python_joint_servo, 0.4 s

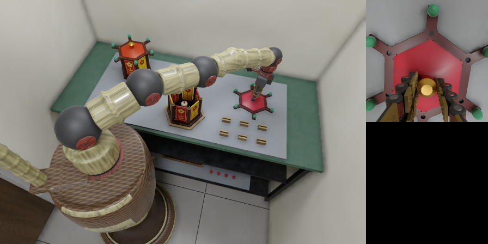R joints 68 79 13 19 0 68 62, 346 -786 64, 0 0 -100, -77 64 0, 28. Torso joints 335. Base. Camera -357 -231 1039, 52 -11 -84, -19 -98 2
arm.servo_j([1.189, 1.374, 0.233, 0.339, -0.002, 1.190, 1.080])
arm.gripper.move(0.028)
torso.move(0.335)
base.move(0.000, 0.000, 0.000)

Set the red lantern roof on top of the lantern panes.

arm.servo_j([1.189, 1.358, 0.240, 0.347, -0.002, 1.192, 1.080])
arm.gripper.move(0.000)
